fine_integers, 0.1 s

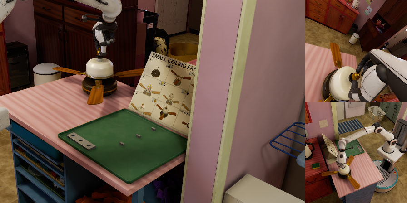R 742 -166 193, 1 -2 -100, 73 68 -1, 17, tips 24 40 155, 24 94 157, 9 62 105, -14 58 93, -30 56 85. Base. Camera -764 -1047 765, 84 33 -42, 39 -92 6
74203,-16609,19296,12510,28685,-196,1655,2388,3977,15491,2420,9350,15668,854,6173,10542,-1390,5756,9329,-2995,5568,8499,0,0,0

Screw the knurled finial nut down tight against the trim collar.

74262,-16514,19164,8041,30383,19,1651,2379,3987,15490,2409,9287,15653,845,6196,10578,-1395,5762,9349,-2962,5592,8421,-6,-4,-1
